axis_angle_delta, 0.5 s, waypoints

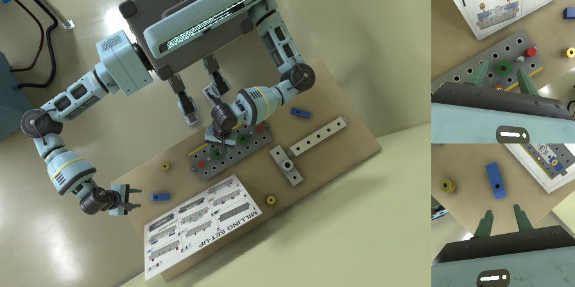R 443 -489 49, 23 36 -91, 84 -54 0, 46. L 455 -122 82, 36 -32 -88, -68 -74 -1, 62. Base. Camera 558 -179 1199, -12 6 -99, 52 86 -2

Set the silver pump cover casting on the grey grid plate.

right position: 0.0 0.0 0.0
left position: 8.1 14.3 0.8; rotation: 0.01 0.04 1.00 30.3
base: 0.0 0.0 0.0
